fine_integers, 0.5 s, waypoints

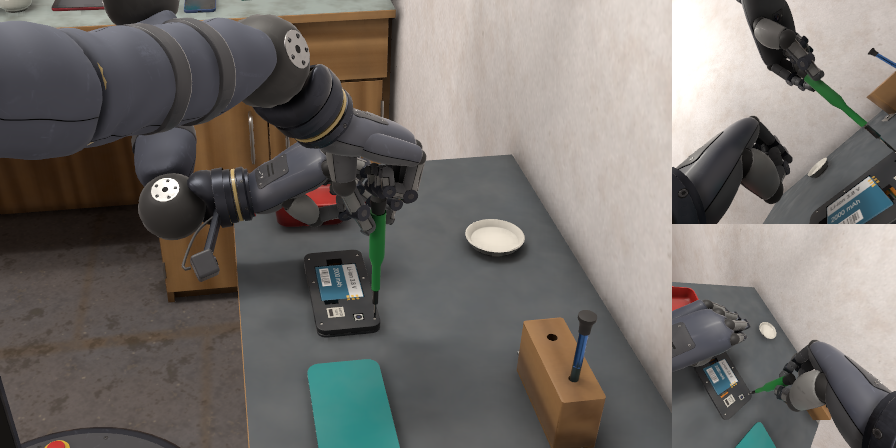R 495 -152 1019, 8 -3 -100, 80 60 4, 1, tips 13 38 124, 15 62 125, 7 45 62, -10 43 56, -21 40 52. L 490 -36 961, 83 26 -49, -51 2 -86, 0, tips 21 -44 81, 17 -48 124, 6 -44 74, -10 -40 66, -23 -38 60. Base. Camera 509 -868 1489, -6 83 -56, 100 7 -1
49468,-15247,101902,13677,27395,162,59,1345,3784,12392,1530,6216,12492,666,4469,6230,-991,4263,5632,-2105,4017,5245,48958,-3590,96149,-16182,14228,-6586,0,2113,-4398,8062,1718,-4793,12443,605,-4372,7411,-1019,-4040,6640,-2262,-3834,6011,0,0,0

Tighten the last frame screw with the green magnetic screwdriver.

49378,-15074,101584,19580,23520,-189,0,1664,5560,11723,1828,4258,11783,663,4428,6305,-1046,4209,5666,-2040,4015,5268,49002,-3599,96122,-16183,14231,-6582,0,2108,-4390,8055,1682,-4777,12503,593,-4388,7480,-993,-4032,6613,-2261,-3835,6003,21,-9,-2
